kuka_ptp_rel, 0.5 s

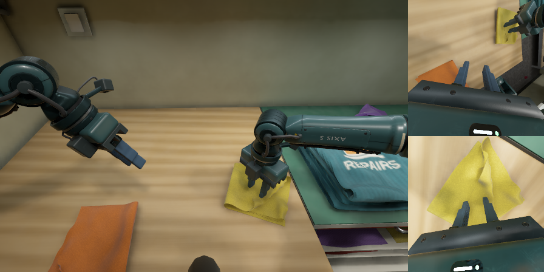R joints 86 36 -102 101 -96 78 118, 446 -147 817, -2 -2 -100, -80 -60 3, 32. L joints 87 62 -79 121 -76 71 29, 400 148 977, 8 -47 -88, -52 -77 37, 32. Torso joints 345. Base. Head 0 40. Camera 114 0 1282, 77 0 -64, 0 -100 0

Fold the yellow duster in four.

R: PTP_REL {A1 -0.54, A2 -6.37, A3 1.24, A4 -9.10, A5 1.51, A6 0.62, A7 -2.90}
R: GRIP(31.7)
